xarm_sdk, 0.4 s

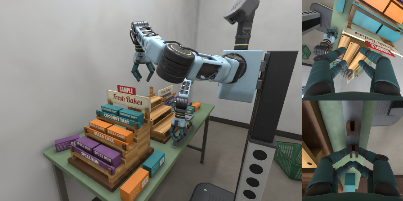R 307 146 26, 1 24 -97, -100 1 -1, 12, tips 18 -12 130, 19 16 130, -19 6 128, -19 -5 128. L 443 282 407, 9 -23 -97, 93 37 -1, 30, tips 19 23 131, 19 -23 131, -19 -23 131, -19 23 131. Base. Camera 6 907 532, 51 -80 -31, -85 -53 0
right.set_servo_cartesian([306.6, 146.4, 26.1, -179.6, 13.9, -90.5])
right.set_gripper_position(88)
right.move_thumb(18.5, -11.6, 129.8)
right.move_index(18.6, 16.2, 130.4)
right.move_middle(-18.6, 5.5, 127.8)
right.move_ring(-18.6, -4.6, 127.9)
left.set_servo_cartesian([443.2, 282.0, 407.0, -179.7, 14.1, 112.0])
left.set_gripper_position(228)
left.move_thumb(18.5, 23.0, 131.0)
left.move_index(18.6, -23.2, 131.0)
left.move_middle(-18.6, -23.3, 130.8)
left.move_ring(-18.6, 23.2, 131.2)
base.move(0.0, 0.0, 0.0)

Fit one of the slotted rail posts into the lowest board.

right.set_servo_cartesian([306.7, 146.5, 60.8, -179.6, 13.9, -90.5])
right.set_gripper_position(0)
right.move_thumb(18.5, 6.4, 120.8)
right.move_index(18.6, -13.9, 114.4)
right.move_middle(-18.6, -15.5, 114.8)
right.move_ring(-18.6, 16.5, 114.9)
left.set_servo_cartesian([442.9, 282.1, 407.0, -179.7, 14.1, 112.0])
left.set_gripper_position(229)
left.move_thumb(18.5, 22.5, 131.4)
left.move_index(18.6, -24.0, 131.0)
left.move_middle(-18.6, -23.4, 130.7)
left.move_ring(-18.6, 23.1, 131.2)
base.move(0.1, 0.0, 0.0)
